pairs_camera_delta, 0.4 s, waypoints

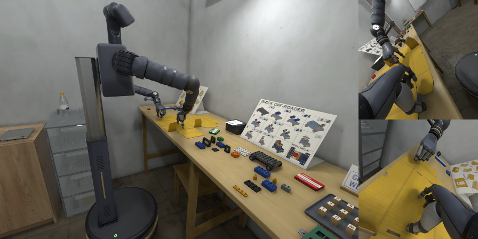R 7 41 1325, -3 94 33, -42 -31 85, 52, tips 15 -1 124, 15 88 125, 6 44 70, -10 41 62, -21 40 56. L -170 -13 1464, 5 97 22, -54 -16 83, 22, tips 16 -21 106, 17 -72 107, 6 -43 74, -10 -40 66, -21 -39 60. Base. Camera 477, 3 -95 -32

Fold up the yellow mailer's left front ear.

R: position x=+0 y=+25 z=+2 rotation rx=-0.7 ry=-0.3 rz=+0.2 grip=-15 thumb thumb_x=+0 thumb_y=+9 thumb_z=+1 index index_x=+0 index_y=-2 index_z=+0 middle middle_x=+0 middle_y=+0 middle_z=-1 ring ring_x=+0 ring_y=+0 ring_z=-1 little little_x=+0 little_y=+0 little_z=-1 | L: position x=+1 y=+21 z=-5 rotation rx=-0.1 ry=-0.1 rz=+0.1 grip=-1 thumb thumb_x=+0 thumb_y=+0 thumb_z=+0 index index_x=+0 index_y=-1 index_z=-1 middle middle_x=+0 middle_y=+0 middle_z=+0 ring ring_x=+0 ring_y=+1 ring_z=+0 little little_x=+0 little_y=+1 little_z=+0 | base forward=+0 left=+0 turn_left=+0.1
